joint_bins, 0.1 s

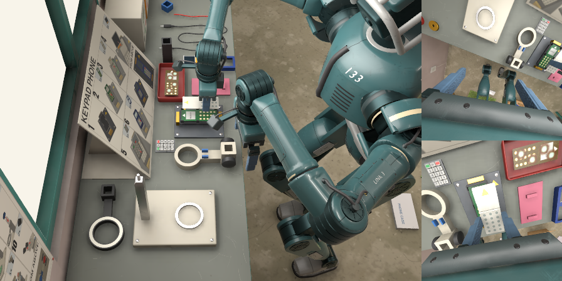R joints 94 35 -98 106 -90 87 -100, 435 -130 85, 1 -5 -100, -16 -99 5, 42. L joints 106 40 -82 110 -72 102 -107, 393 140 237, 0 0 -100, 0 -100 0, 110. Torso joints 350. Base. Camera 619 741 1177, -13 -55 -82, -98 18 3

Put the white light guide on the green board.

124 125 126 125 125 125 129 88 128 128 128 128 128 128 128 255 128 128 128 128
